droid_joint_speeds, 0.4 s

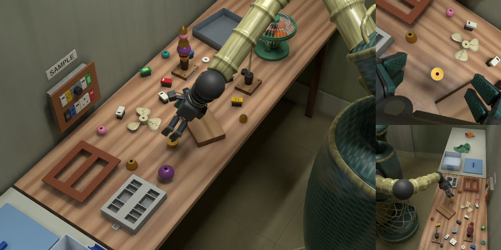R joints 122 28 54 124 68 51 85, 682 5 135, 49 16 -85, 33 -94 1, 112. Torso joints 530. Camera -86 901 1396, 42 -53 -73, -80 -60 -3

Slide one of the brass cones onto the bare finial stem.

[-0.05, 0.02, -0.06, -0.02, 0.10, -0.06, -0.13, 0.00, 0.000]
